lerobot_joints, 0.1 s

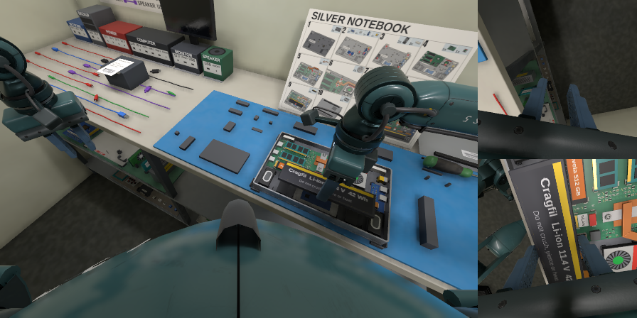R joints 85 57 -86 130 -87 91 11, 323 -190 75, -8 4 -100, 88 -46 -9, 57. L joints 105 75 -104 110 -86 89 -111, 405 366 100, -1 -1 -100, -57 82 0, 30. Torso joints 365. Base. Head 0 52. Camera 105 0 437, 62 0 -78, 0 -100 0
{"right_j1.pos": 84.9, "right_j2.pos": 57.3, "right_j3.pos": -86.1, "right_j4.pos": 130.5, "right_j5.pos": -87.2, "right_j6.pos": 90.6, "right_j7.pos": 10.9, "right_grip.pos": 52, "left_j1.pos": 105.0, "left_j2.pos": 74.8, "left_j3.pos": -103.9, "left_j4.pos": 110.1, "left_j5.pos": -85.7, "left_j6.pos": 89.1, "left_j7.pos": -110.7, "left_grip.pos": 27, "t1.pos": 365.5, "forward.pos": 0.0, "left.pos": 0.0, "turn_left.pos": 0.0, "pan.pos": -0.1, "tilt.pos": 51.5}

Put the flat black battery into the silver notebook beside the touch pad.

{"right_j1.pos": 84.6, "right_j2.pos": 56.4, "right_j3.pos": -85.9, "right_j4.pos": 131.4, "right_j5.pos": -87.1, "right_j6.pos": 90.3, "right_j7.pos": 12.9, "right_grip.pos": 40, "left_j1.pos": 104.9, "left_j2.pos": 74.8, "left_j3.pos": -103.9, "left_j4.pos": 110.2, "left_j5.pos": -85.7, "left_j6.pos": 89.1, "left_j7.pos": -110.7, "left_grip.pos": 27, "t1.pos": 365.5, "forward.pos": 0.0, "left.pos": 0.0, "turn_left.pos": 0.0, "pan.pos": -0.1, "tilt.pos": 51.5}
